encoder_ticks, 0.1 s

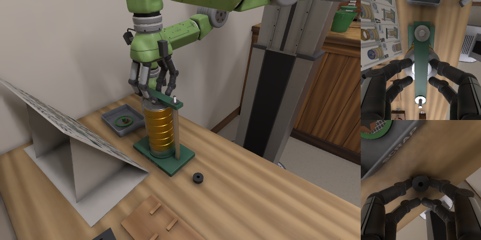R joints 5 -18 61 41 149 101 -87, 469 -230 16, 0 -1 -100, -62 -79 0, 24, tips 18 -20 146, 18 20 146, -18 8 142, -18 -8 142. L joints -23 26 51 24 45 -128 74, 592 -18 222, 0 0 -100, -100 -10 0, 30, tips 19 23 146, 18 -23 146, -18 -23 146, -18 23 146. Torso joints 831. Camera 830 355 464, -51 -61 -60, -75 66 -3
2100,1842,2738,2516,3738,3193,1054,24,18,-20,146,18,20,146,-18,8,142,-18,-8,142,1787,2348,2632,2327,2564,595,2890,30,19,23,146,18,-23,146,-18,-23,146,-18,23,146,831

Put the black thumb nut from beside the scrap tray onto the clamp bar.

2099,1835,2749,2520,3734,3204,1050,10,18,-11,143,18,7,142,-18,8,142,-18,-8,142,1786,2346,2645,2322,2571,584,2898,32,19,24,146,18,-24,146,-18,-25,146,-18,25,147,831
